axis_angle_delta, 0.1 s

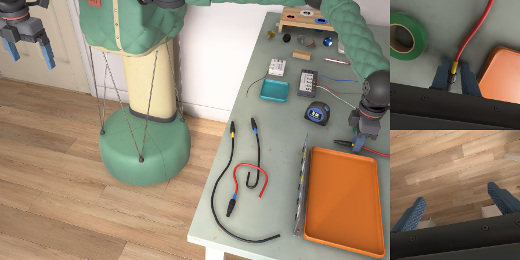R 637 79 247, 0 0 -100, 0 100 0, 110. L 408 985 13, -1 0 -100, 99 11 -1, 22. Camera 1258 791 761, -68 -26 -69, -35 94 -1

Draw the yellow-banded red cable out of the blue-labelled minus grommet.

right position: 0.0 0.0 0.0
left position: 0.0 0.0 0.1; rotation: 0.58 -0.81 -0.11 0.1; gripper: 2.4
